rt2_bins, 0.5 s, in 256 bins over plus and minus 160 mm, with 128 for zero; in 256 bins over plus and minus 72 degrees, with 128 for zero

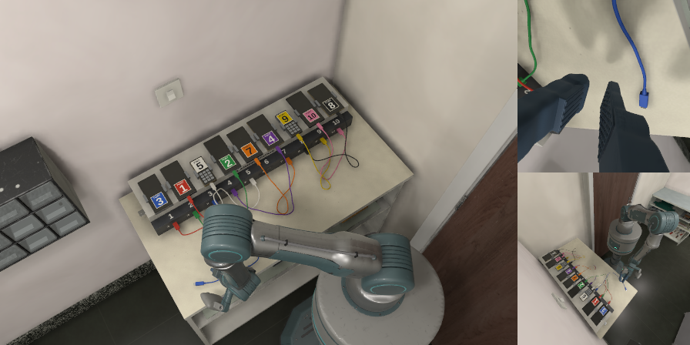R 381 321 869, 57 11 -81, -56 77 -29, 16. Base. Camera -120 429 2403, 42 -24 -88, -55 -84 -3

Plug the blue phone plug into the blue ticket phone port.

0 130 143 128 156 121 161 209 128 128 128
